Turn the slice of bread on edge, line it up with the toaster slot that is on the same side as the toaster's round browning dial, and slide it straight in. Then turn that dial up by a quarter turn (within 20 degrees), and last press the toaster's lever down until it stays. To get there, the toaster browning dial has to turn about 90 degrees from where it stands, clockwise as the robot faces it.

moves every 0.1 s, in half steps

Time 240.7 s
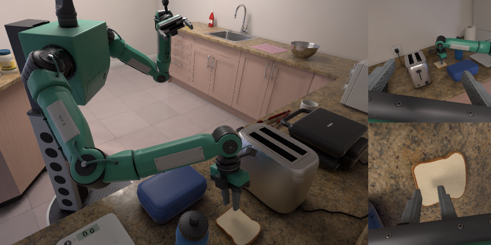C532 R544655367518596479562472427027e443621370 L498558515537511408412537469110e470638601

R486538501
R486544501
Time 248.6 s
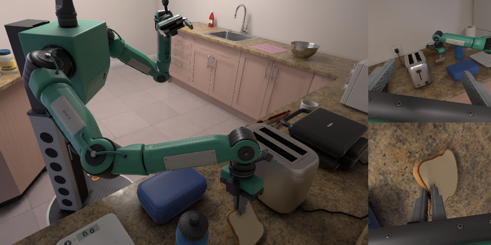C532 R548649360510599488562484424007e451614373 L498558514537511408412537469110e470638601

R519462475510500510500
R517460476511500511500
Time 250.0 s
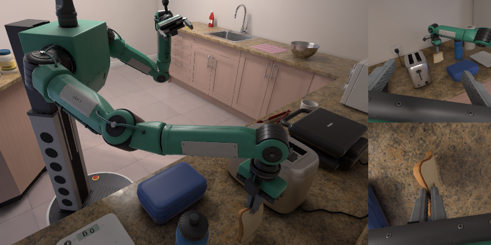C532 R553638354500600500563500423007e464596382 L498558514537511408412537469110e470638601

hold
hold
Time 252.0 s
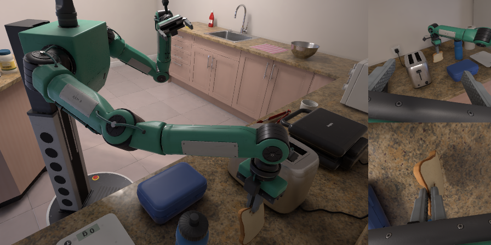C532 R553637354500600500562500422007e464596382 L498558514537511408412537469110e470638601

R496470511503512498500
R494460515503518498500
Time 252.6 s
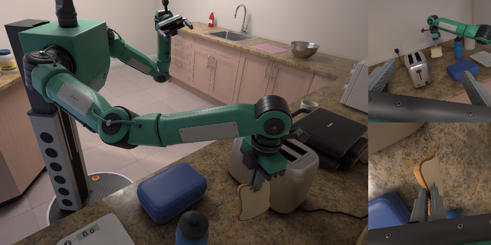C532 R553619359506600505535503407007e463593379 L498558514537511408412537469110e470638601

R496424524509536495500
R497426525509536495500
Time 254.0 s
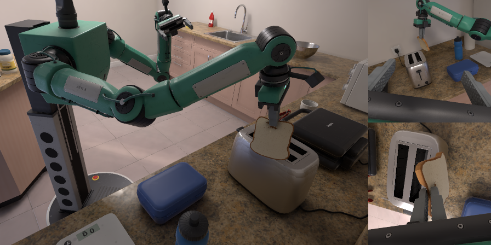C532 R568589388527596509446523419007e471582389 L498558514537511408412537469110e471638601

R543502558508536494500
R540502555506534495500
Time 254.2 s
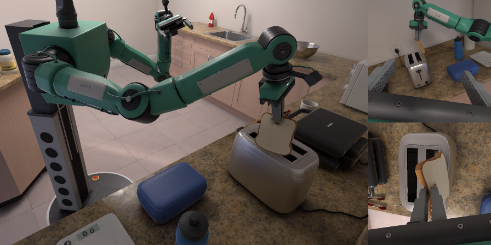C532 R572590393529595509438526426007e473582393 L498558515537511408412537469110e471638601

R533498548506528495500
R524500537505522496500
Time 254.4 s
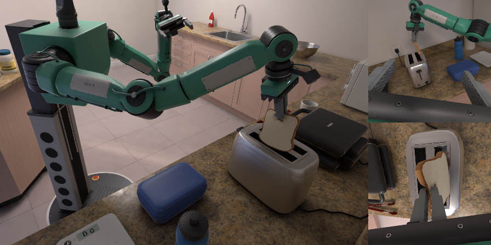C532 R577590399532594507430529435007e475581398 L498558515537511408412537469110e471638601

R514500525502514496500
R507500515500508497500
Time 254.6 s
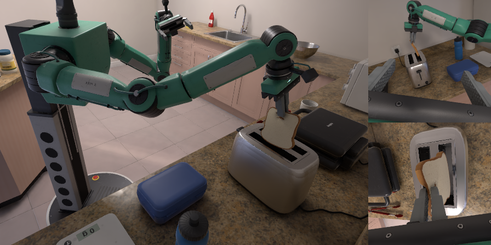C532 R579590402533594506427530439007e476580400 L498558515537511408412537469110e471638601

R502498506502504499500
hold
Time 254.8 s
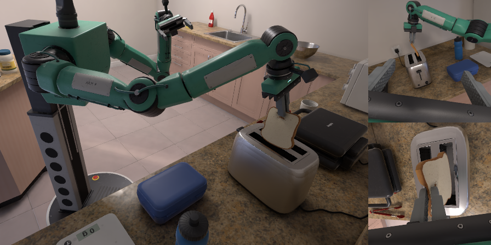C532 R579590402534594506426530440007e477580401 L498558515537511408412537469110e471638601

hold
hold
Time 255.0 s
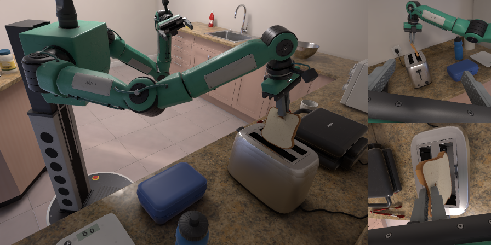C532 R579590402534594506426530440007e477580401 L498558515537511408412537469110e471638601

hold
hold
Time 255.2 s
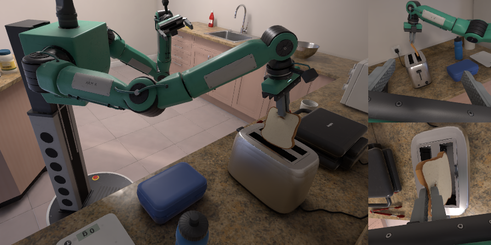C532 R579590402534594506426530440007e477580401 L498558515537511408412537469110e471638601

hold
R496500498
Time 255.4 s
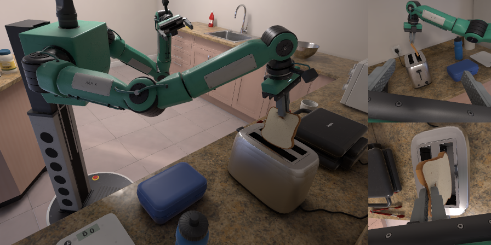C532 R579590402534594506426530440007e477580401 L498558515537511408412537469110e471638601

hold
R496498501
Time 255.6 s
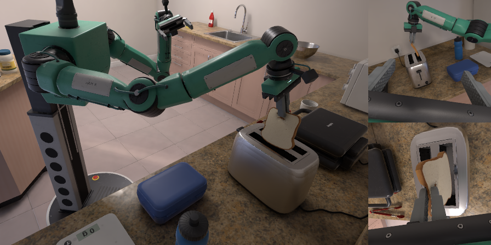C532 R579591402534594506426530440007e476580400 L498558515537511408412537469110e471638601

hold
hold
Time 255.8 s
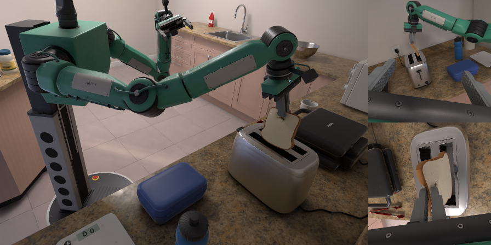C532 R579591402534594506426530440007e476580400 L498558515537511408412537469110e471638601

hold
hold
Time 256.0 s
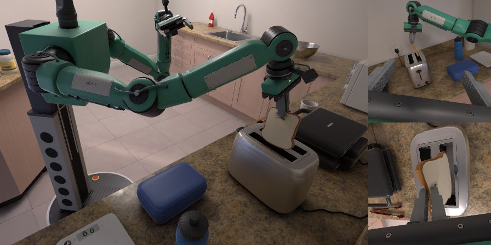C532 R579591402534594506426530440007e476580400 L498558515537511408412537469110e471638601

R497502500500504500500
R499506498500508500500
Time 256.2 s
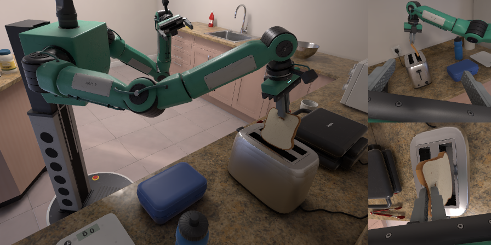C532 R579591402534594506425530441007e476581400 L498558515537511408412537469110e471638601

R499516498500508500500
R499524498500506500500e503520508 Le498502497
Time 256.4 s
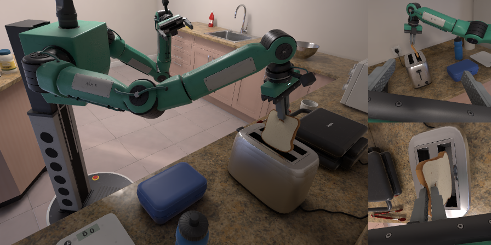C532 R579594401534594505423530443007e476582400 L498558515537511408412537469110e471638601

R496534498
R494540499
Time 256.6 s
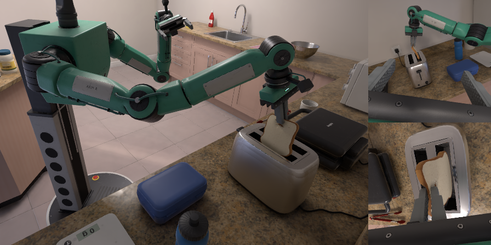C532 R579598401534594504423530444007e476585400 L498559515537511408412537469110e470638601

R493544498
R492544496 L497498500
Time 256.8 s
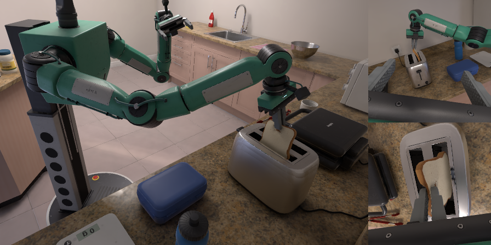C532 R579603401534594504423530444007e475589399 L498558515537511408412537469110e470638601

R491542495
R489534496
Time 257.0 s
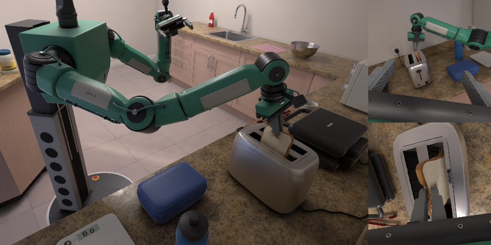C532 R578608400534594504423530444007e474593397 L498559515537511408412537469110e470638601

R490524497
R492516499
